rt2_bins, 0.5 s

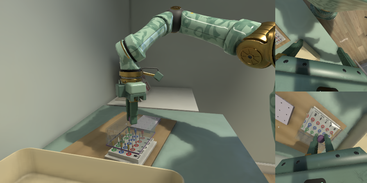R 432 -393 127, 0 0 -100, 1 100 0, 21. L 285 1 319, 0 0 -100, 0 100 0, 110. Base. Camera 611 65 335, -39 -89 -24, -92 40 0

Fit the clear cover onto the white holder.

0 128 128 119 128 128 128 255 128 128 128 128 128 128 0 128 128 128
